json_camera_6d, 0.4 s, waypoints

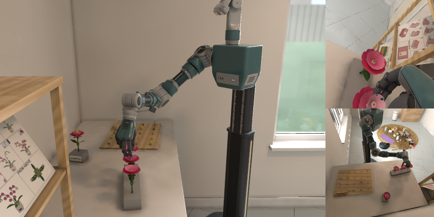R -140 186 1281, 4 91 42, -25 41 -88, 29, tips 15 24 124, 24 68 125, 6 68 126, -10 42 60, -21 40 54. Base. Camera 727, 0 -96 -28
{"arm": {"position": [-0.140, 0.186, 1.281], "rotation": [0.967, 0.068, -0.245, -0.251, 0.413, -0.876], "gripper": 0.029, "thumb": [0.015, 0.024, 0.124], "index": [0.024, 0.068, 0.125], "middle": [0.006, 0.068, 0.126], "ring": [-0.010, 0.042, 0.060], "little": [-0.021, 0.040, 0.054]}, "base": [0.000, 0.000, 0.000]}

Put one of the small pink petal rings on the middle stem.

{"arm": {"position": [-0.141, 0.191, 1.283], "rotation": [0.967, 0.069, -0.245, -0.251, 0.411, -0.876], "gripper": 0.014, "thumb": [0.015, 0.031, 0.123], "index": [0.023, 0.066, 0.125], "middle": [0.006, 0.066, 0.125], "ring": [-0.010, 0.042, 0.060], "little": [-0.021, 0.041, 0.054]}, "base": [0.000, 0.000, 0.000]}
